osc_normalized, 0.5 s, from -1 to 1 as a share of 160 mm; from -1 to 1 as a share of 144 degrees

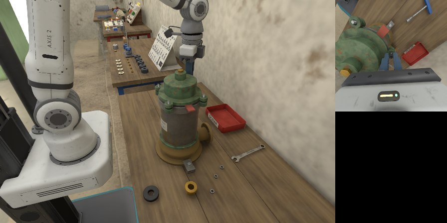R 500 69 300, 0 0 -100, 62 78 0, 12. Base. Camera 260 -515 582, 21 79 -58, 96 -26 -2

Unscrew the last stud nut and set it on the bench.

[0.010, -0.010, 0.063, 0.000, 0.000, 0.000, 1.00, 0.000, 0.000, 0.000]
